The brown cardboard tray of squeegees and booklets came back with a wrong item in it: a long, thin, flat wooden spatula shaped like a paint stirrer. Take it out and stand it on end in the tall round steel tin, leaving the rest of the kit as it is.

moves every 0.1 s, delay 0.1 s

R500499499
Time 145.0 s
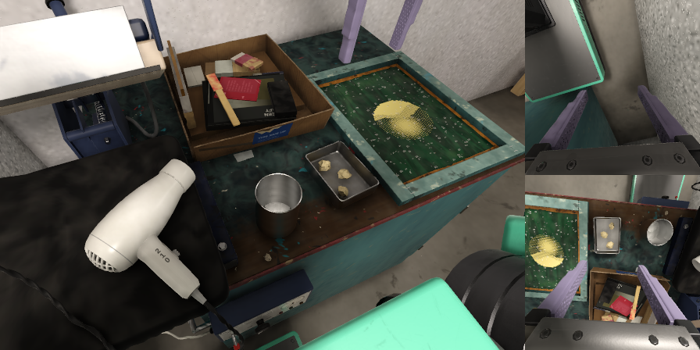C553 R537559354500600500408500460080e581531304 L431702225497600509402498480080e454591172

R496498502502495501500 L500500499
R490498507505487501500
R483498513509478501500
R476498519513469501496
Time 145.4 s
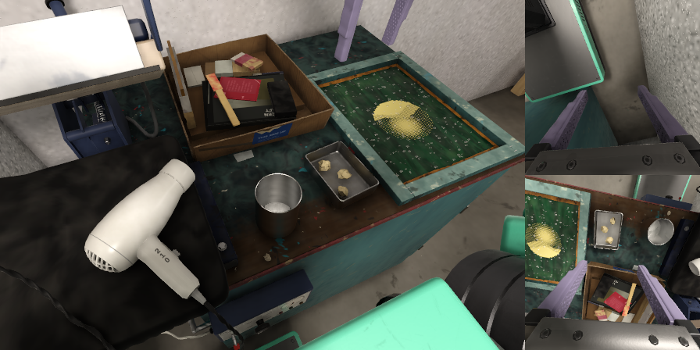C553 R534559357499600505415501448080e580531304 L431702225497600508402498480080e454591172

R474499522515465499500
R473501522516464497496
R473504522517464494500e496500503
R474506521518465491495
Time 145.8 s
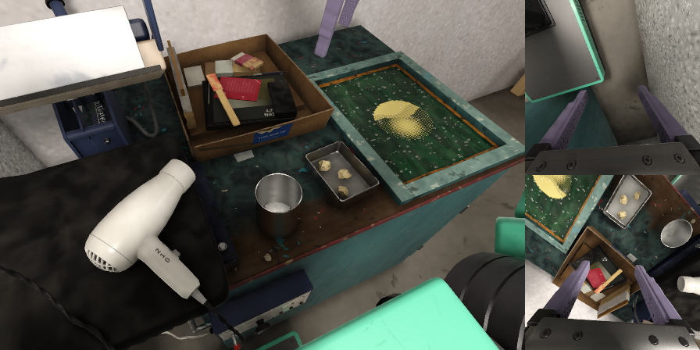C553 R523559366494597524452519414073e578532307 L431702225497600508402498480080e454591172

R474509520518466488500
R474512520518467486495
R474515520518468484500
R474518519517468482495
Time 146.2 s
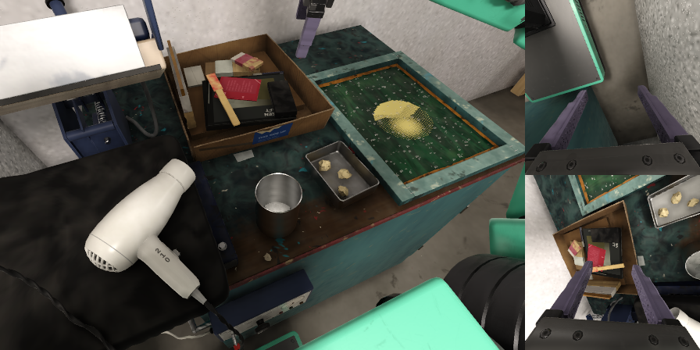C553 R511564376494589546504546411063e575532309 L431702225497600508402498480080e454591172

R474522518516469480500e491503507
R475525518516470478496
R474528518515471477500
R474532517513471476497
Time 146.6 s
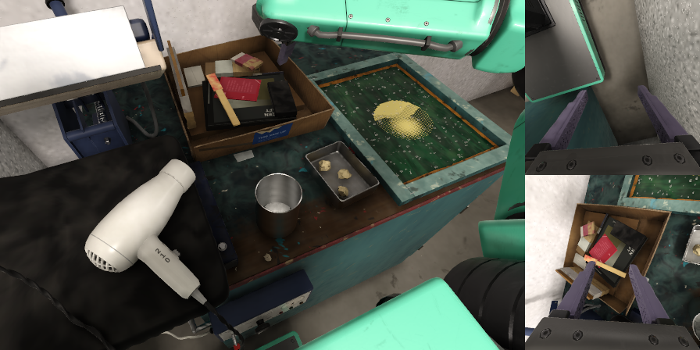C553 R500574384495578563557554438054e570534313 L431702225497600508402498480080e454591172

R474536518512471475500
R474541518511470475500
R474546517509470476500
R475549517507470477500e477512509
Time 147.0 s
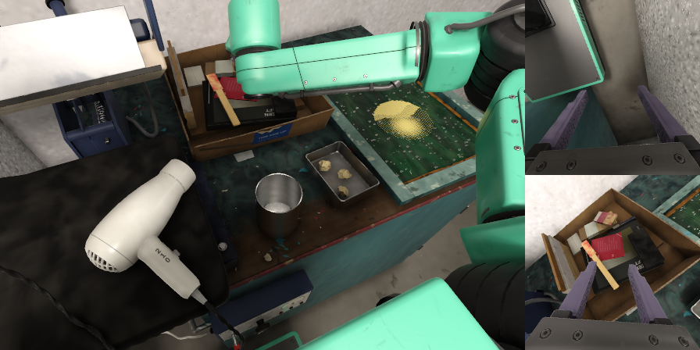C553 R488591392492569572593532479051e561539318 L431702225497600508402498480080e454591172

R476551517506470480500e478517508
R478552517505470482500e480527507
R482548515504474487500
R487539512503480492500e488526502
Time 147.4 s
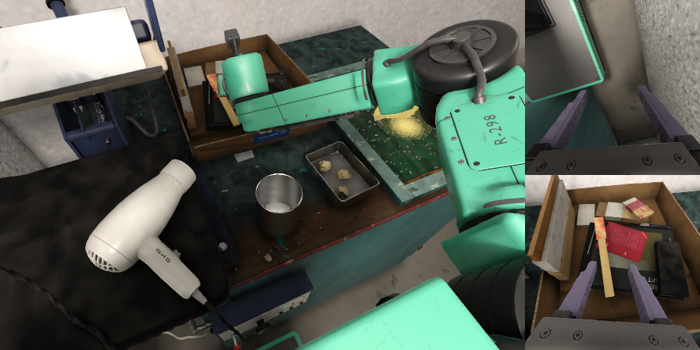C553 R478613400481567571597503524051e551547322 L431702224497600508402498480080e454591172

R492528509502487497500e492523501
R496519507500493501500e495517500
R499510504
R500503501500500502500
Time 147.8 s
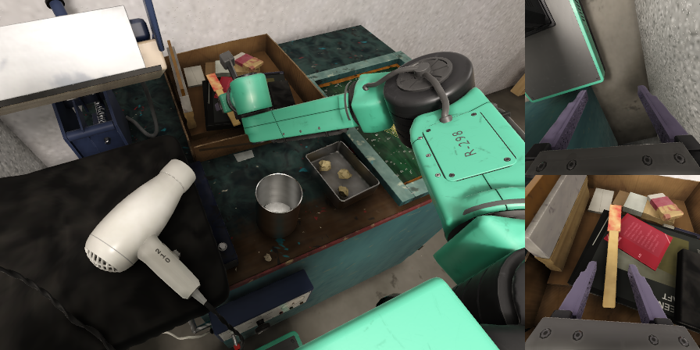C553 R474624404471567568592499540051e547556322 L431702225497600508402498480080e454591172

hold
R501499500
hold
R500501499
R500503499
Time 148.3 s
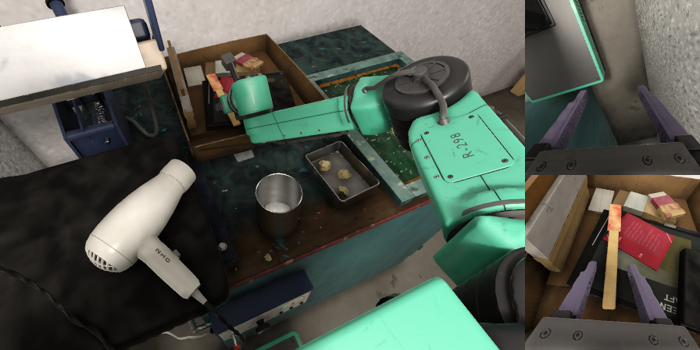C553 R474625404471567568592500540051e547557322 L431702225497600508402498480080e454591172

R501504499
R501504499500499500500
R500504498
R500505498
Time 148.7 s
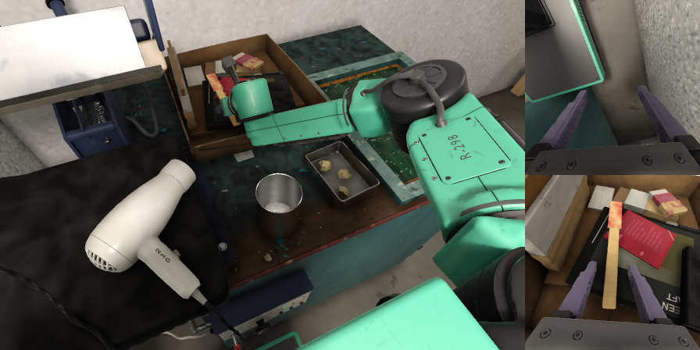C553 R474627404470567568592500540051e547558322 L431702225497600508402498480080e454591172

R500504499
R500504499
R500504499
R500499499500500500500
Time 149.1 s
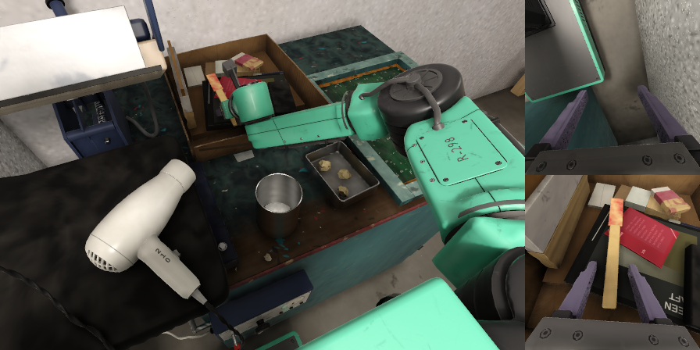C553 R474629404470567568591500541051e546559322 L431702225497600508402498480080e454591172

hold
hold
hold
hold
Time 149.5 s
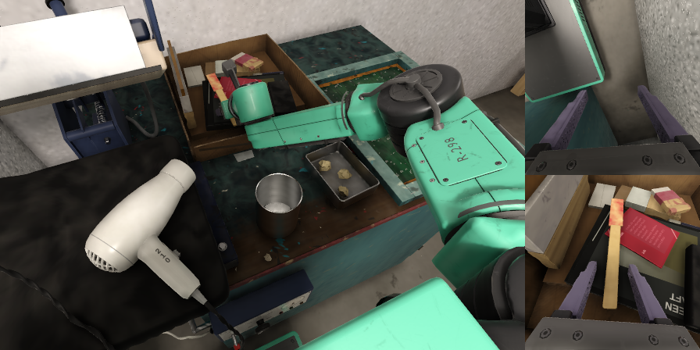C553 R474628404470567568591500541051e546559322 L431702225497600508402498480080e454591172

hold
R501499499500500500486
hold
hold
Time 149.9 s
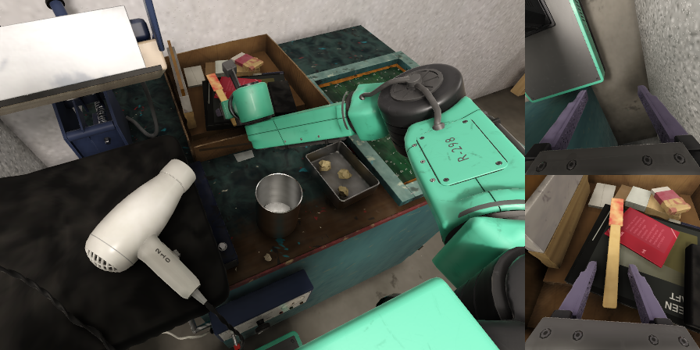C553 R474628403470567568591500541040e546559322 L431702225497600508402498480080e454591172

hold
R500499499500500500464
hold
hold
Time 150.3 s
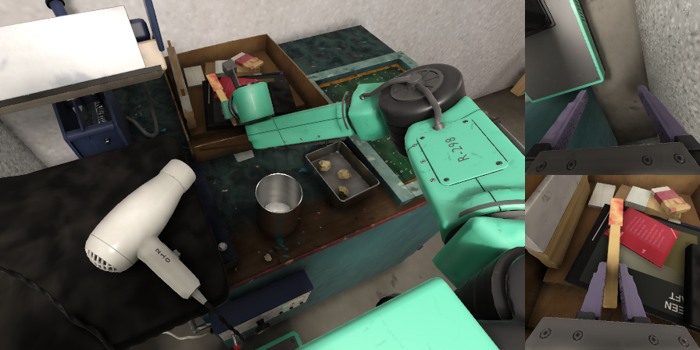C553 R474628403470567568591500541019e546559322 L431702225497600508402498480080e454591172

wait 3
R501498499
hold
hold
R500498499
R500491498500500501500
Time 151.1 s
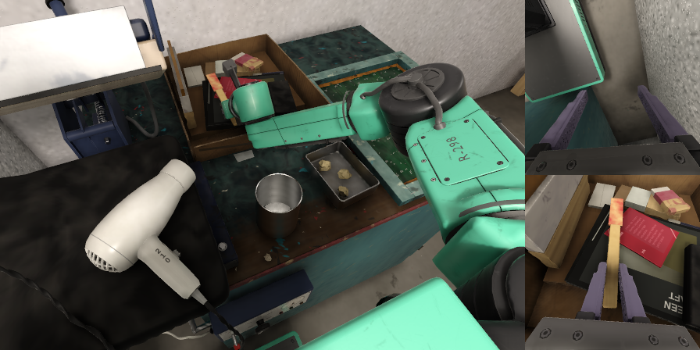C553 R474628403470567568591500541019e547559322 L431702225497600508402498480080e454591172

R501482497499501502500
R504471493497503506500
R507462486494504511500
R511457477490507519500
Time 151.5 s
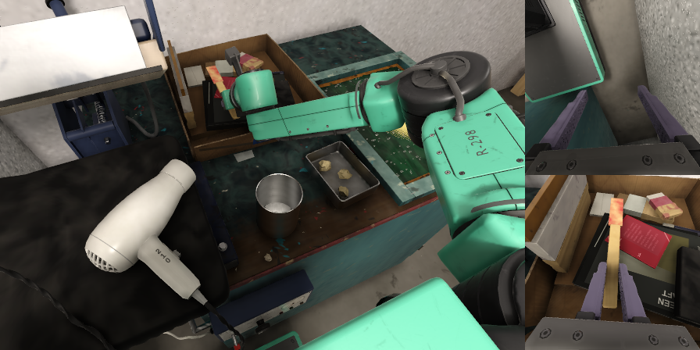C553 R475619401467567567592507538019e551555321 L431702224497600508402498480080e454591172

R515456469485511525500
R516460465481512528500
R517465464478512528500
R517466464476512526500
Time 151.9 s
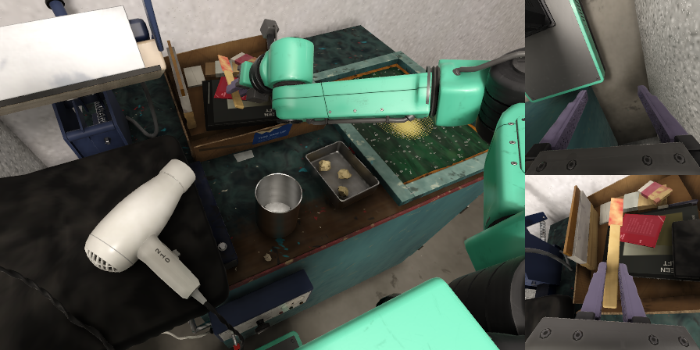C553 R481602388452567557586547517019e569549316 L431702225497600508402498480080e454591172

R516464464475512524500
R516463463473512522500
R517462462471511520500
R517463462469511518500
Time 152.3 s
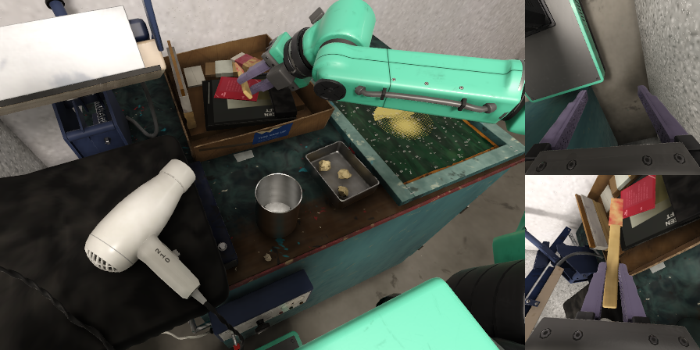C553 R489586373438566542564574479019e584547305 L431702225497600508402498480080e454591172

R517464462468511516500
R517467461467511514500
R517471461466511512500
R518476461465511509500
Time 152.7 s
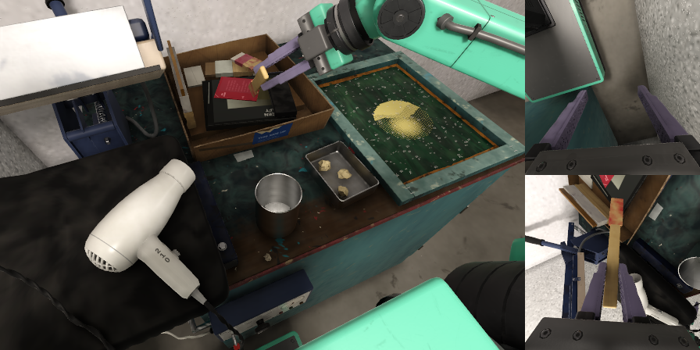C553 R496572357428566523540566436019e592547295 L431702225497600508402498480080e454591172

R519480462465511507500
R519486462464511504500
R518492463465511502500
R516497468470509500500
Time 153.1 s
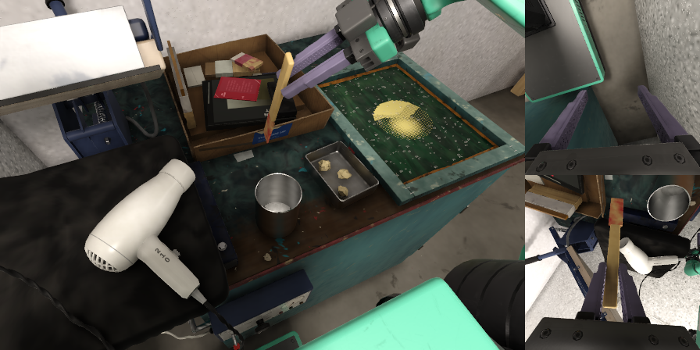C553 R505565341424565502521526406019e596549288 L431702225497600508402498480080e453591172

R513500474477506499500
R510502480487503499500e503508492 Le499500500
R508503486
R504502492
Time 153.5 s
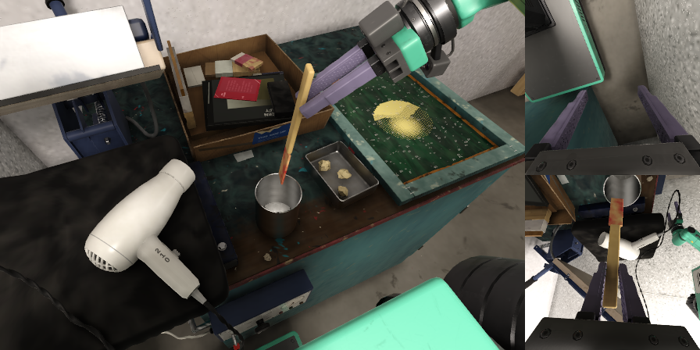C553 R510565331424565490513500401019e598551283 L431702225497600508402498480080e453591172

hold
hold
hold
R500499499
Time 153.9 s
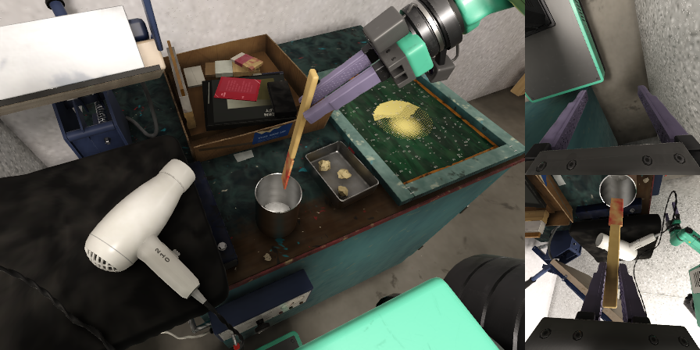C553 R511566330425565490513500401019e599553282 L431702225497600508402498480080e453591172

R500500499
R500508499
R501519499500500499500
R502531500
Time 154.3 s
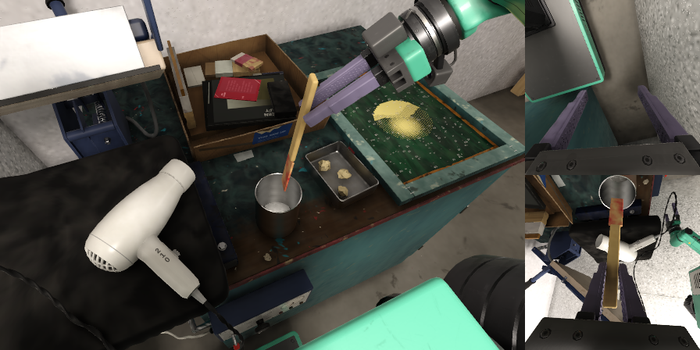C553 R511568330425565490513500401019e599553281 L431702225497600508402498480080e453591172

R503539500
R504542500
R504542500
R503536499
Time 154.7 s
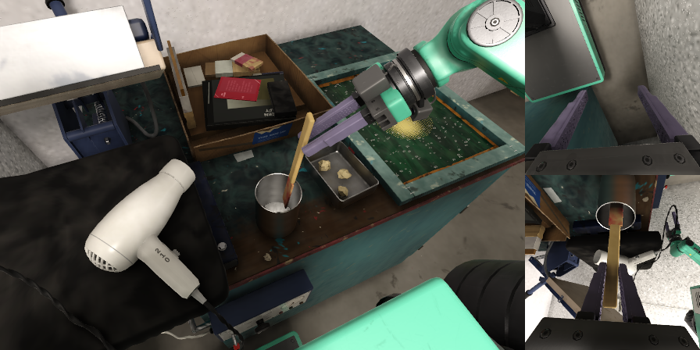C553 R512585330425565489514499401019e600555277 L431702225497600508402498480080e453591172

R503528499e501504495
R504520500e500506497
R505513501e500503498
R504508500
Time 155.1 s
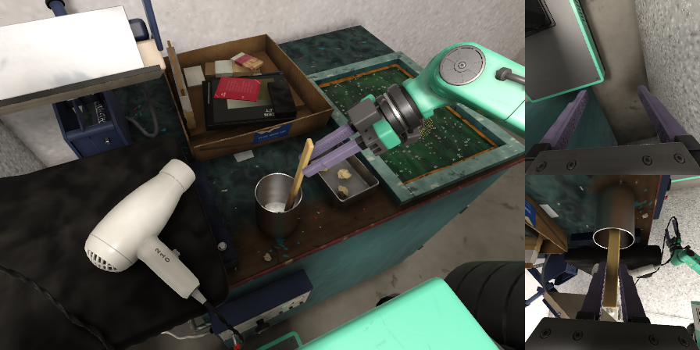C553 R514597330425565490513500401019e601557275 L431702225497600508402498480080e453591172

R503505500
R501502500
hold
hold
R500501500500500499525
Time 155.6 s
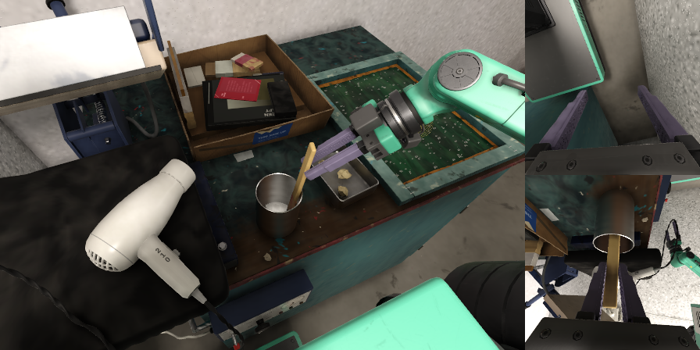C553 R515599330425565490513500401019e601557274 L431702225497600508402498480080e453591172

hold
hold
R500500500
hold
hold
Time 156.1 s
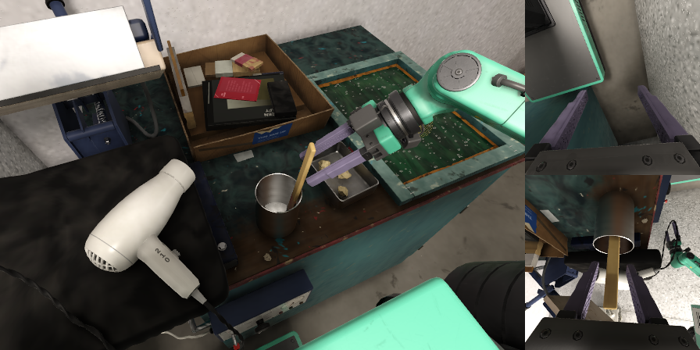C553 R515599330425565490513500401044e601557274 L431702225497600508402498480080e453591172

R503496500500500500524
R509491501
R519483502500500500512
R528474503
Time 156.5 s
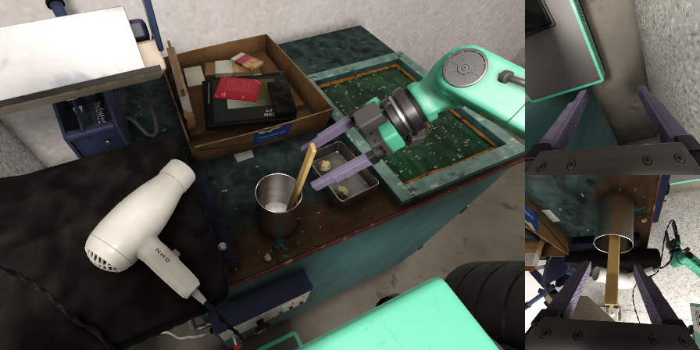C553 R516598330425565490513500401068e601557273 L431702225497600508402498480080e453591172

R531470503
R529470503
R522475502
R514482501
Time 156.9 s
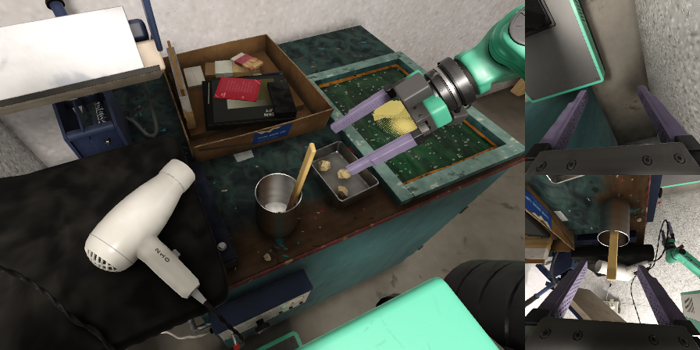C553 R528587332425565490513500401080e602558270 L431702225497600508402498480080e453591172

R507490500
R502495500
hold
hold
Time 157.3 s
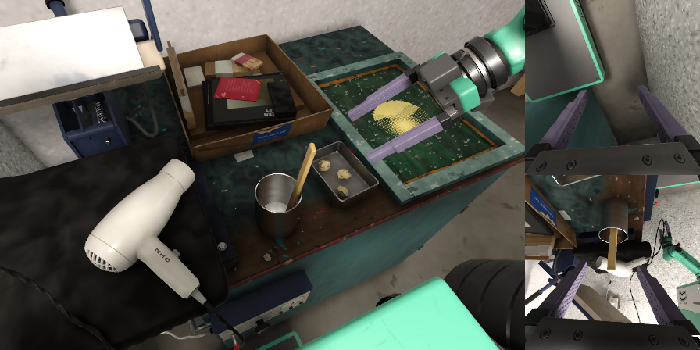C553 R534581332425566490513500401080e602558270 L431702225497600508402498480080e453591172

hold
hold
hold
R499500500
